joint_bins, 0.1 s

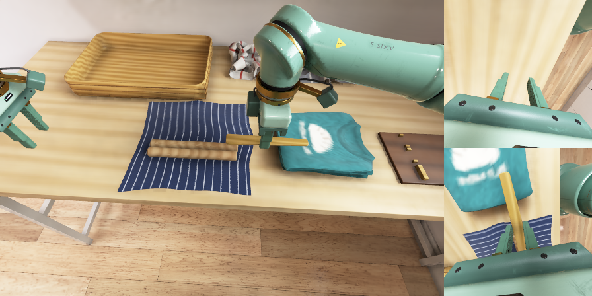R joints 97 25 -84 102 -134 116 -51, 492 -73 866, -1 -1 -100, -100 1 1, 22. L joints 72 73 -55 104 122 -120 -21, 477 431 865, -1 2 -100, -100 0 1, 40. Torso joints 214. Base. Head 3 54. Camera 195 4 1237, 58 3 -81, 5 -100 0

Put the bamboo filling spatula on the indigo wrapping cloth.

129 115 127 118 128 128 131 43 128 128 128 128 128 128 128 93 128 128 128 128 128 128
